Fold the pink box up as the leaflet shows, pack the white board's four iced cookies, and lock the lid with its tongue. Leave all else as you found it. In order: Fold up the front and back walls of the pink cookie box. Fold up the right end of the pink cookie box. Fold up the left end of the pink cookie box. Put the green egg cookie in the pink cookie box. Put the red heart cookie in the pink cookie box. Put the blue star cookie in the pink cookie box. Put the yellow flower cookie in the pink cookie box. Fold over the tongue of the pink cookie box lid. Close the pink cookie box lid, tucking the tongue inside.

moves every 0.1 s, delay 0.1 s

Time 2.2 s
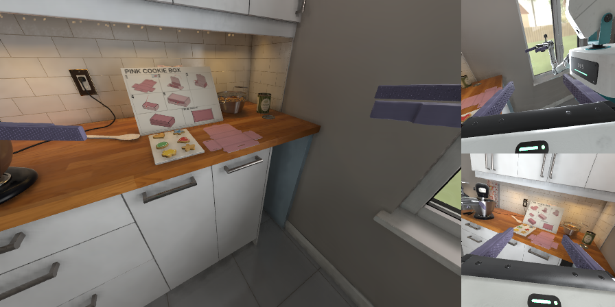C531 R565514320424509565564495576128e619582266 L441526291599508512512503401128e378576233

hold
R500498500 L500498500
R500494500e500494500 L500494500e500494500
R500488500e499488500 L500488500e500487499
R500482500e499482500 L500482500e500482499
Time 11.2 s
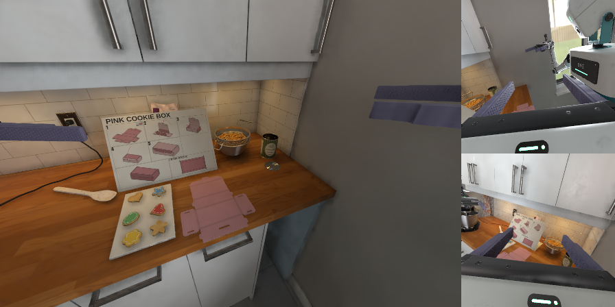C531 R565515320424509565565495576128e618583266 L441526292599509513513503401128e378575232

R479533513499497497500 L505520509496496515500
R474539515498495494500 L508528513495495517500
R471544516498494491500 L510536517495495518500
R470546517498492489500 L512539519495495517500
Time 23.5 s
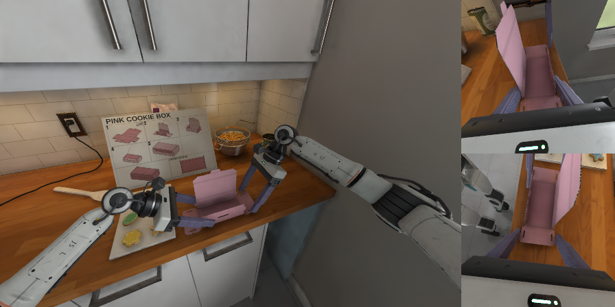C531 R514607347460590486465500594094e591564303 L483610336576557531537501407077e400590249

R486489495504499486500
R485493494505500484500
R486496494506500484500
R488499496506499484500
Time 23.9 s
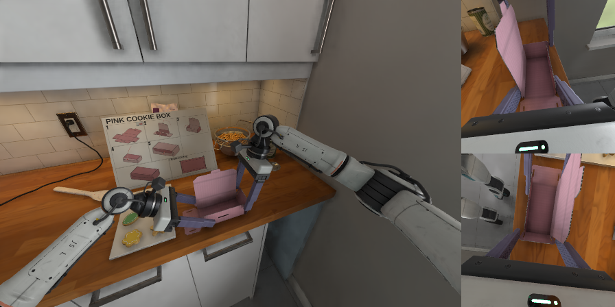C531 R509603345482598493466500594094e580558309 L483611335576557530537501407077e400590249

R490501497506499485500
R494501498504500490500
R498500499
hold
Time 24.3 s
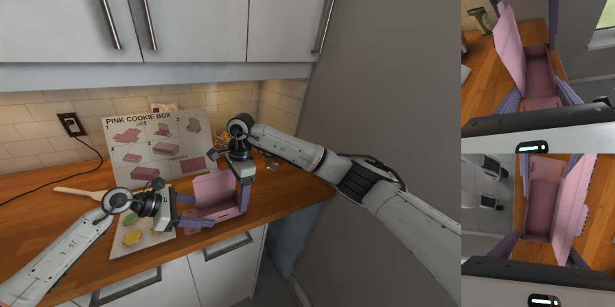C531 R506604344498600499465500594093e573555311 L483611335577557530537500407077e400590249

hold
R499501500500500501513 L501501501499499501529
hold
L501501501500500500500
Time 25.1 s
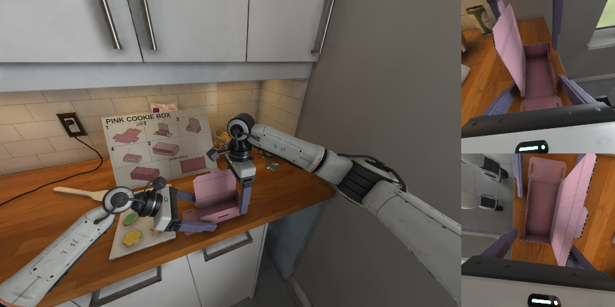C531 R506604344496600499465500594106e573555311 L483611336576558530537500407106e400590250

R501506501493499517500 L488496495496501511500
R503507502491499524500 L477496492494501515500
R503507502492500523500 L465499488493501517500
R501505501494500518500 L465504487493501517500
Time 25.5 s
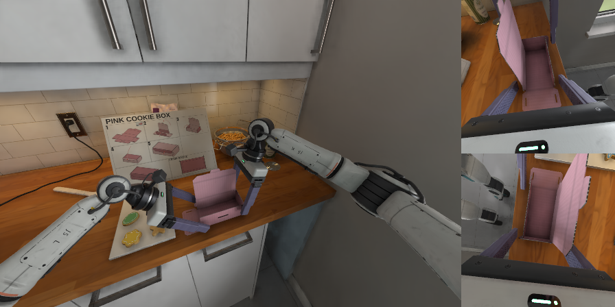C531 R506606344471595489464500593106e581560308 L476610333565571525536500407106e397584253

R501503500496500511500 L476508491493500517500
R501502501497500505483 L489508495495500514484
R500501500499500502500
L498502499499500502500
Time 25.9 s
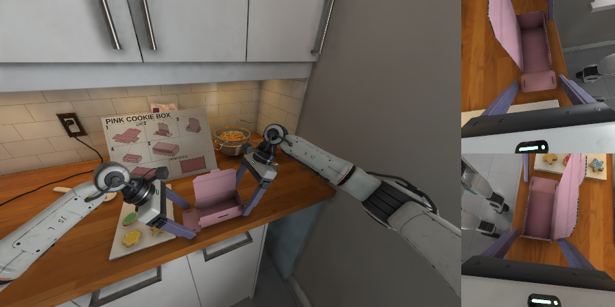C531 R507607345458589484464500593103e587565304 L467612329548585519535501407106e394577256

hold
hold
R500500501500500500495
hold
L501502500500501500495
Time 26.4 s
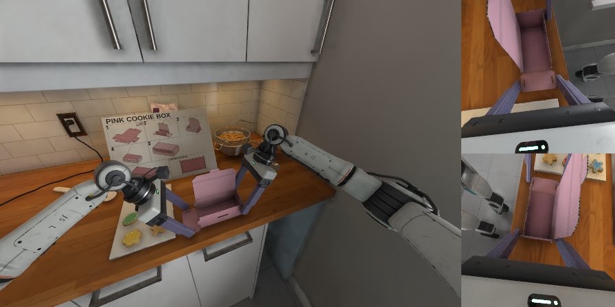C531 R507607345457589484464500593093e588565304 L467612330548586519536500407093e395577257

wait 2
L500497500500500501500
R500500500 L501492500499500502500
L504485502498501505500
L508483503497501508500
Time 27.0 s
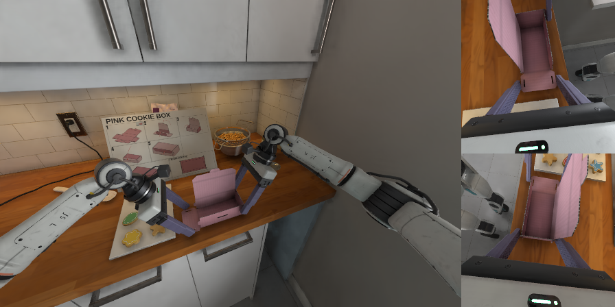C531 R507607344457589484464500593093e588565304 L467610330546587517536500407093e397574260

L513485505496500511500e523482528
L515489505494500514500e531480531
L515493506494500516500
R499500500500500500500 L515496506494500517500
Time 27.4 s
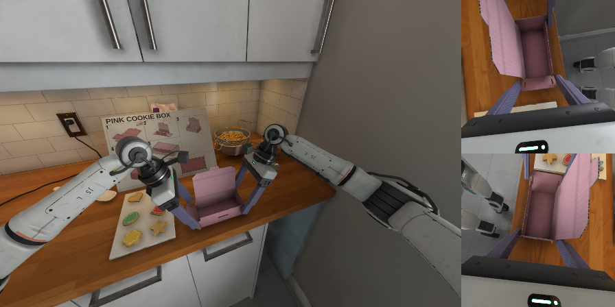C531 R507607345458589484465500593093e588565304 L471604331531594511536499407093e405567270

R499500499501500497500 L513499504494500517500e538472525
R498501499502500494500 L510501503495501516500e535472520
L506501502497500510500e522482511
R499501500501500498500
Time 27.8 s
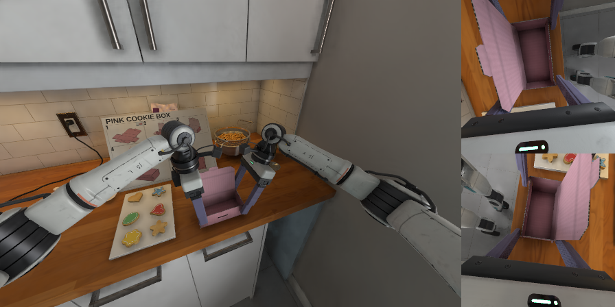C531 R507607344463592486465500594094e586564305 L477604333503600501536500407093e423554282

R498500499
hold
R498500499499500500513 L502500501500501498513
hold
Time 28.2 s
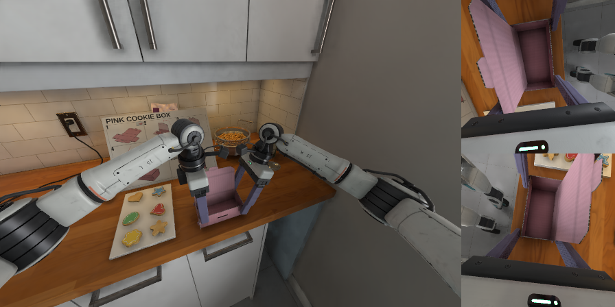C531 R506607344464592487464500593093e586563305 L477603333503600501536500407088e423554282

L500500500500500500500
L500500500
hold
hold
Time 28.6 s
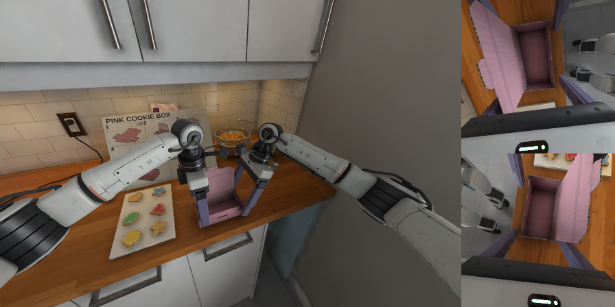C531 R506607344464592486465500594106e585563305 L477603333503600501535500406106e423554282

R502499501 L497499499501500499500
R513493505 L486495495502500494500e472499491
R522484510 L473491489504499490500e451501481
R516469514500500501500 L462488485504496492500e448501476
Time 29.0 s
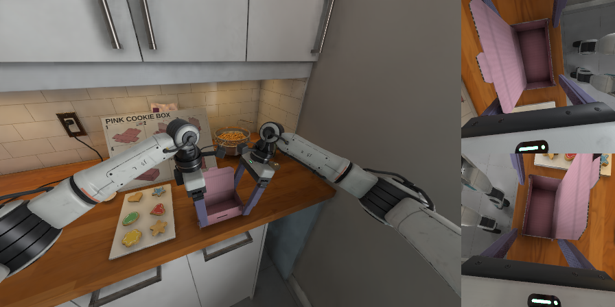C531 R509606345464592486464500593106e586563305 L475603332506600503535500406106e418554280

R505456516500500501460 L458488484502492496460e456501475
R496452519500500501460 L456489488502487497460
R491455520499500501460 L455492492503482496460
R491466515499500501500 L453497497504479495500
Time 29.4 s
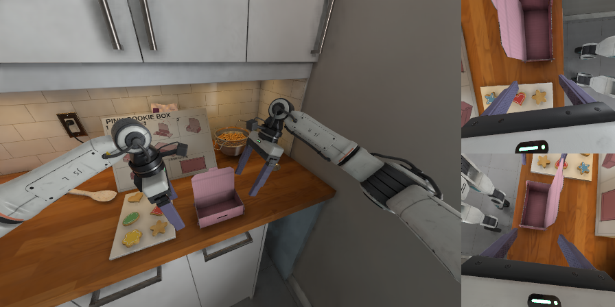C531 R512589352462591486465500594106e584554308 L457598327514598510547502412106e397555269

R494480509500500501460 L453500503504479495500
R498492504501500501473 L454502506504479496479
L455502508504479496500
L460502507505479496500
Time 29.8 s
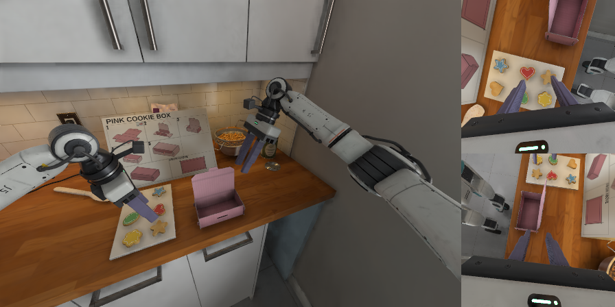C531 R510579357461591485464500593040e577547311 L437597327517596521572503431066e384556255

L466502506505479496500
R500500500 L476502504505479496500
L485501503504481496500
L493500501503488498500
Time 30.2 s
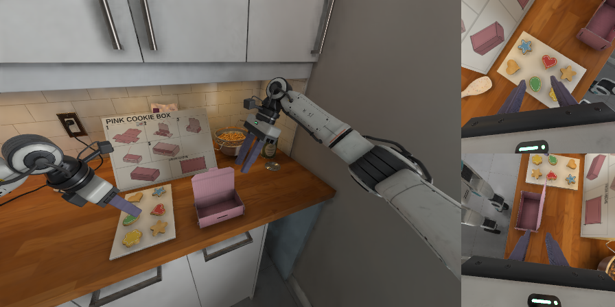C531 R510579357461591485464500593040e577547311 L422598330514593533591501458064e377558245

hold
L500500500500500500500
hold
L500502500
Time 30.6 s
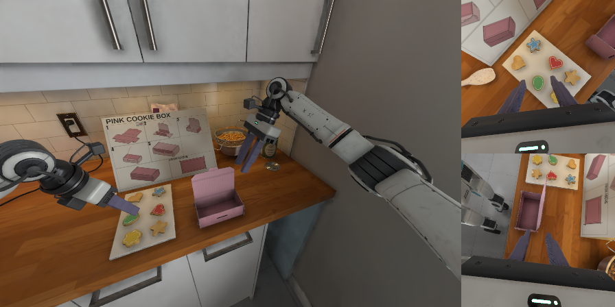C531 R510579357461591485464500593040e577547311 L420598330512592537595500468064e376558242

L499513501
L498524503
L498526502
L499520501
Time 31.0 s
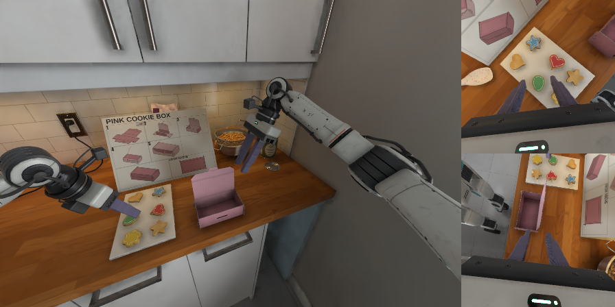C531 R510579357461591485464500593040e577547311 L419605331512592537595500468064e376561241

L499513500
L499508500500499500500
L500504500
hold
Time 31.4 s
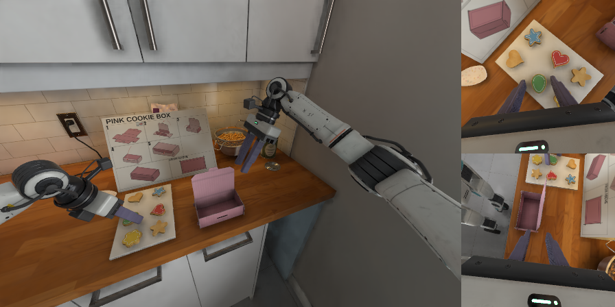C531 R510579357461591485464500593040e577547311 L419610331512592537595500468064e376563241

hold
L500500500500500500467
hold
hold
hold
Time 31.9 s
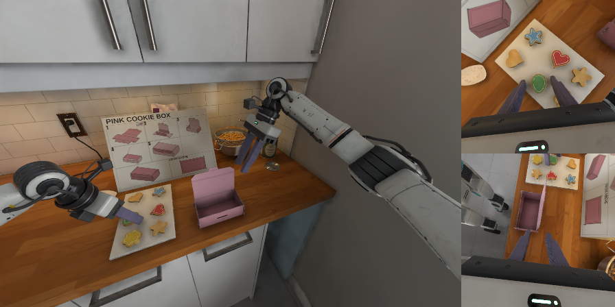C531 R510579357461591485464500593040e577547311 L419611331512592537595500468063e376563241

hold
hold
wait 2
L500492500500500500490
L502484500
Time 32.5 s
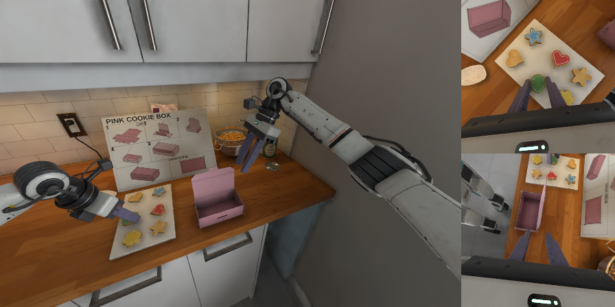C531 R510579357461591485464500593040e577547311 L419610331512592537595500468039e376562241

L511476498500494500500
L523473496500488500500
L536475495500486500500
L544480494500486500500
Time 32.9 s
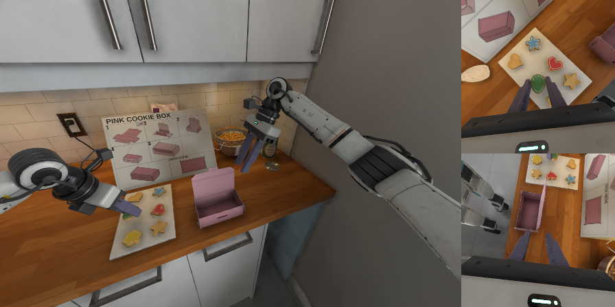C531 R510579357461591485464500593040e577547311 L424601330509592538597500477039e378560245

L548486493500486500500
L549490494500486500500
L550492496499486500500
L551493498499486500500e536484538
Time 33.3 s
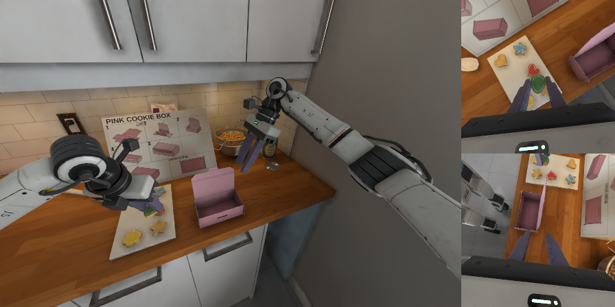C531 R510579357461591485464500593040e577547311 L447594327499592539600500501039e392559263

L551496505500486500500e537471536
L549498512500486499500e542469533
L548501517500486499500e548478529
L547502520501486499500
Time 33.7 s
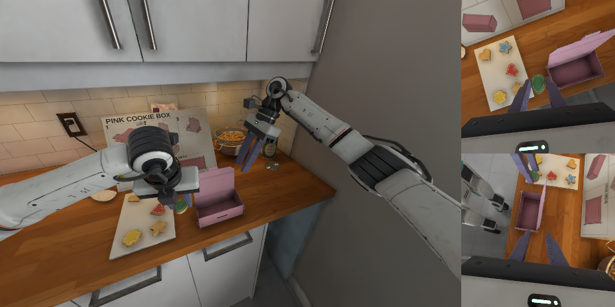C531 R510579357461591485464500593040e577547311 L467592329492592538598501520039e405549275

L546503522501490499500
L545504521501495499500
L538506518501498500500
L530508515
